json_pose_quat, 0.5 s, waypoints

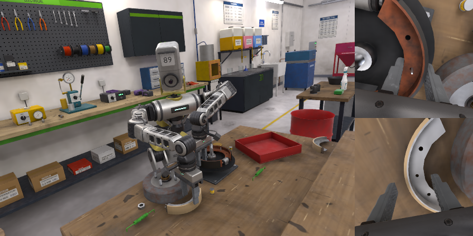R 606 -225 53, 0 0 -100, -99 -17 0, 55. L 451 -76 84, 0 0 -100, 33 -95 0, 32. Base. Camera 1226 -518 567, -88 39 -28, 43 90 -10
{"right": {"position": [0.606, -0.225, 0.053], "rotation": [0.002, -0.765, 0.644, -0.001], "gripper": 0.055}, "left": {"position": [0.451, -0.076, 0.084], "rotation": [0.001, -0.986, -0.165, -0.001], "gripper": 0.032}, "base": [0.000, 0.000, 0.000]}

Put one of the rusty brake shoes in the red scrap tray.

{"left": {"position": [0.451, -0.060, 0.161], "rotation": [0.000, -0.986, -0.166, -0.001], "gripper": 0.000}}
